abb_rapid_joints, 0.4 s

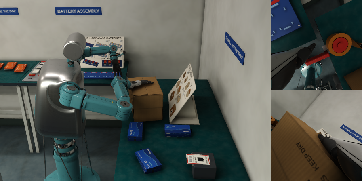R joints 83 15 -81 113 14 -82 75, 542 62 142, 41 16 -90, 85 30 44, 29, tips 54 104 74, 27 143 97, 4 154 101. L joints 49 84 -38 77 118 -91 89, 438 467 113, 11 -93 -35, 9 -34 94, 28, tips 56 -104 74, 26 -140 101, 5 -153 102. Torso joints 221. Base. Camera 221 -1725 1066, 14 88 -45, 99 -16 -1
T_ROB_R: MoveAbsJ [83.4,14.9,-81.1,113.1,14.4,-82.0,74.7], vmax, fine, tool0;
T_ROB_R: g_MoveTo 29.3;
T_ROB_R: Set_thumb [53.9,104.2,74.4];
T_ROB_R: Set_index [26.7,143.5,96.8];
T_ROB_R: Set_middle [4.1,153.5,101.4];
T_ROB_L: MoveAbsJ [48.8,84.0,-38.2,77.3,118.0,-91.2,89.4], vmax, fine, tool0;
T_ROB_L: g_MoveTo 28.0;
T_ROB_L: Set_thumb [55.5,-103.9,74.4];
T_ROB_L: Set_index [26.2,-140.5,100.8];
T_ROB_L: Set_middle [4.5,-153.3,101.7];
Set_torso [220.5];
Set_base [0.0,0.0,0.0];

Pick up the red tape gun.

T_ROB_R: MoveAbsJ [83.4,14.7,-81.3,112.2,16.0,-82.0,74.0], vmax, fine, tool0;
T_ROB_R: g_MoveTo 14.7;
T_ROB_R: Set_thumb [52.7,104.0,75.4];
T_ROB_R: Set_index [27.8,139.7,101.0];
T_ROB_R: Set_middle [5.7,147.7,107.5];
T_ROB_L: MoveAbsJ [48.9,83.8,-38.1,77.1,117.9,-91.4,89.4], vmax, fine, tool0;
T_ROB_L: g_MoveTo 0.0;
T_ROB_L: Set_thumb [63.9,-96.8,78.8];
T_ROB_L: Set_index [22.9,-81.6,105.7];
T_ROB_L: Set_middle [4.6,-90.0,114.6];
Set_base [0.0,-0.2,0.0];
